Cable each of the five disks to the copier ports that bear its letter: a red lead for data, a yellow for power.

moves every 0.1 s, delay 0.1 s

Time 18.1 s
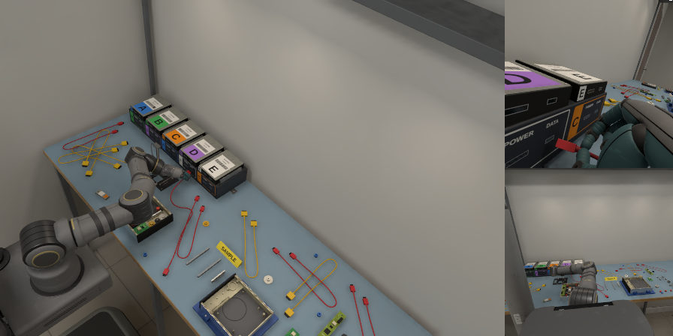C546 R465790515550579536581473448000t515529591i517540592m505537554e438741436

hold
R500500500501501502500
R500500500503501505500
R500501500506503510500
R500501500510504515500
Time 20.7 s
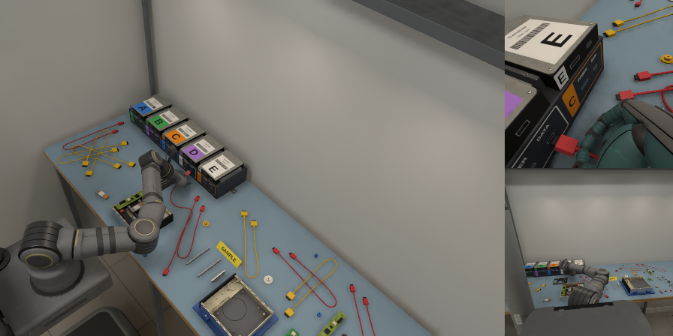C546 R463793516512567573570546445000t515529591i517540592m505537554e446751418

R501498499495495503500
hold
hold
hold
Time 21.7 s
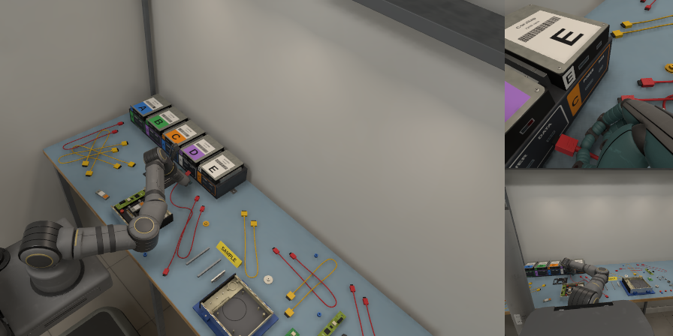C546 R464793516504573569571546447000t515528591i517540591m505537555e446749418

R503500502
R503499502
R503499501m500500501
hold
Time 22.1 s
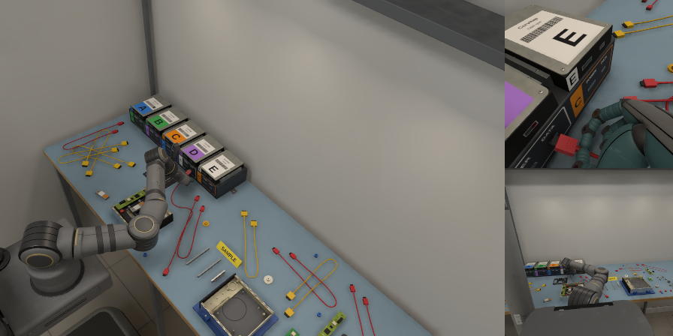C546 R464793517504573569571546447000t515529591i519540591m505537556e446749419

R502499500
hold
Rt500505498m500500499
Ri499496497
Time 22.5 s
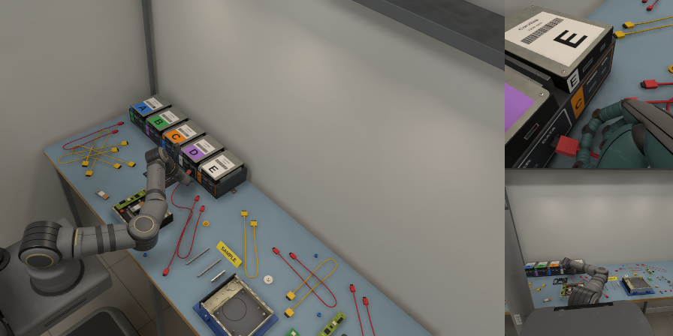C546 R465793517504573569571546447000t515529590i519540591m505537557e446749419

Rt500506498i499495497m500500498
Rm500500498
Rt501507497i501494496m500500498
hold
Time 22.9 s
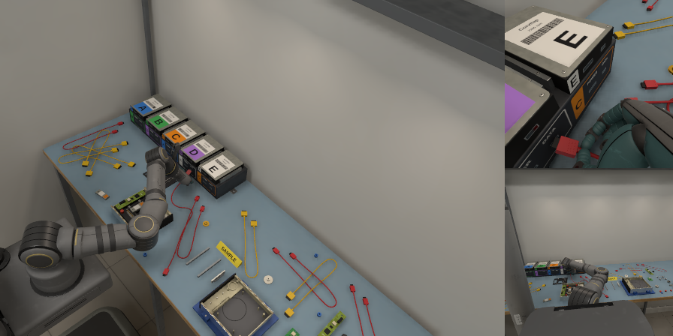C546 R465793517504573569571546447000t514529591i517540591m505537555e446749419

Rm500501499
R501499501500499500500
R502499502500498500500m500500499
R503499502500497500500
R503500502500496500500
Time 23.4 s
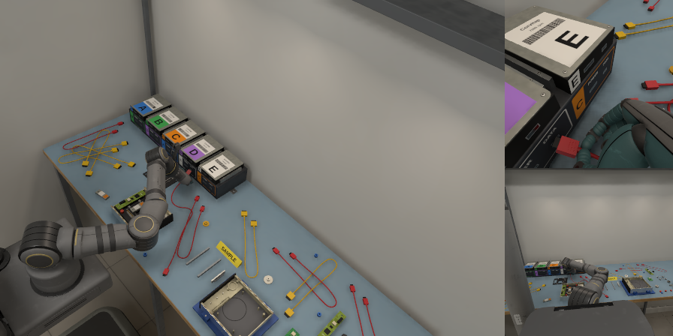C546 R465792517504573569572546448000t514529591i516540591m505538553e446749419

R503500502
R502500502500497499500
hold
hold
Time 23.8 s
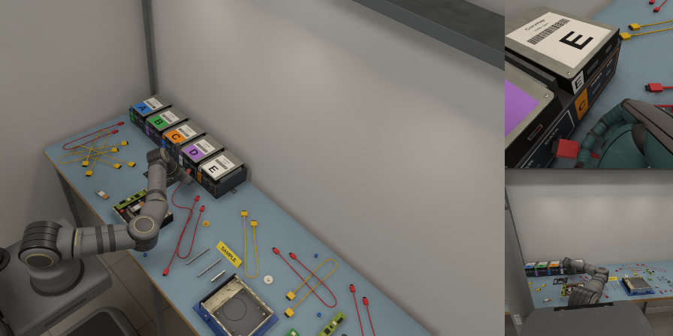C546 R465793517502573569574546450000t514529591i516540591m505538553e446749418

R501499501500500500500
hold
hold
R502499501
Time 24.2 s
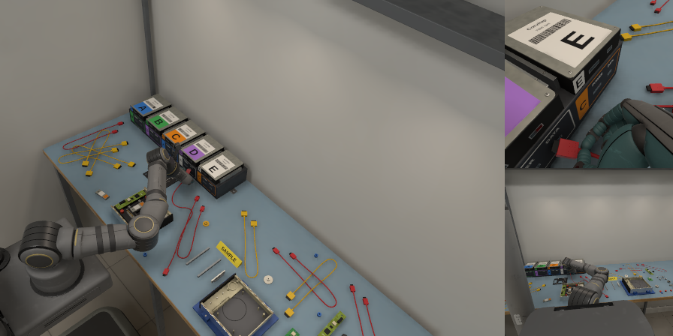C546 R465792518502573569574545451000t514529591i516540591m505538553e446749419

R503500502
R503500503
R503500503
R503499503
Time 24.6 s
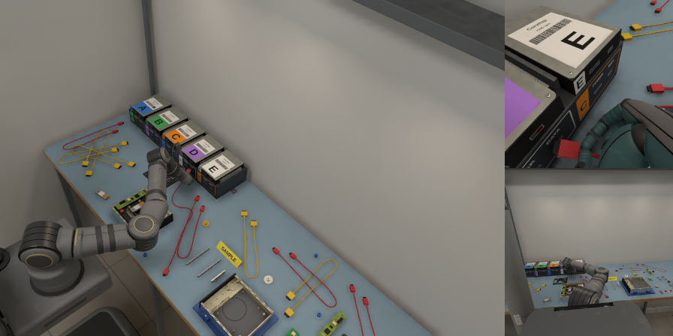C546 R466793518501573569574545451000t513529590i516540591m505538553e446749419

hold
R503499502
hold
hold
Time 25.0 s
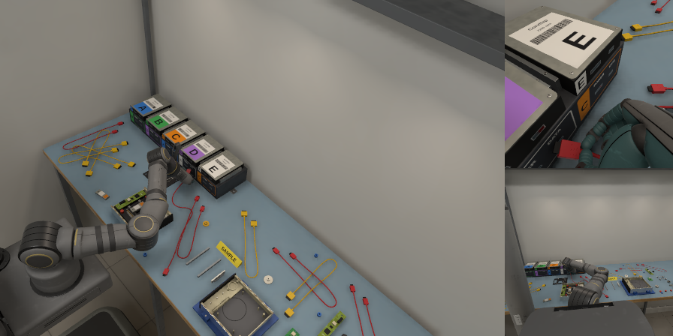C546 R466792518501572569574545451000t513530590i516540592m505538553e446749419

R501499502497500497500
R500497501493500494500t502505498
R499496501488500488500t502503499i501496497m500500501e493492521
R499496501484500485500m500500502
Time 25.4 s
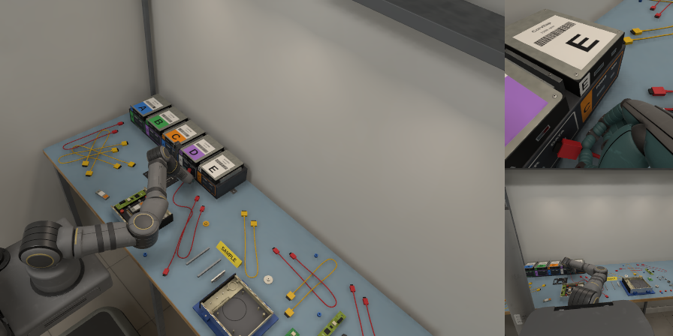C546 R466792518504575566576541449000t513530590i516540592m505538553e445748420

R499497501484500484500m500499503
R499497501486500486500
R500498500490500490500m500500502
hold
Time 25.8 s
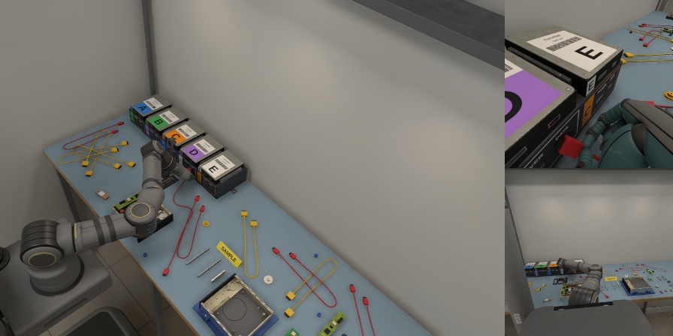C546 R466792519516583554581521444000t513530590i517540592m505537556e443745427

hold
hold
hold
R499500499
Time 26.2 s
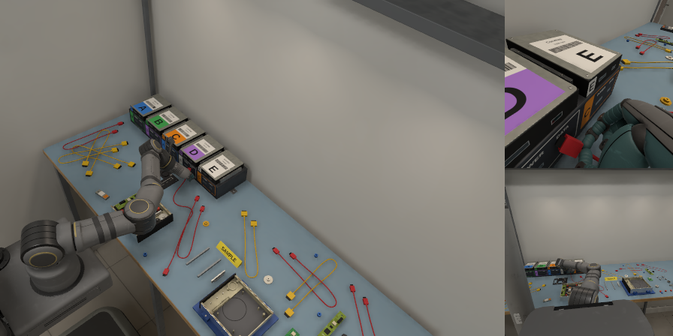C546 R466792518519584551581516444000t513530590i517540592m505537556e442744430

R498500497i501495497
R497500496m500500499
R497499496
R497499497t502504499
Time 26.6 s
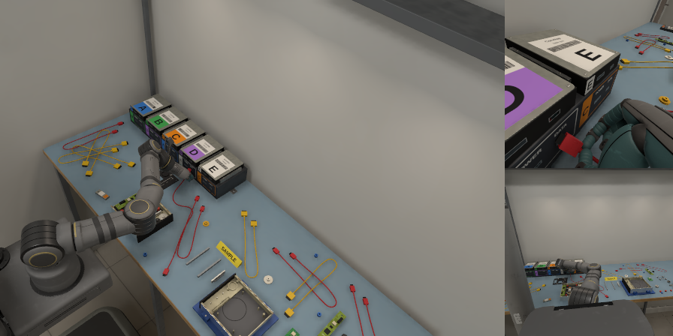C546 R466792518519584551581516444000t513530590i516540592m505537556e442744429

Ri501495496
hold
R500500499
hold
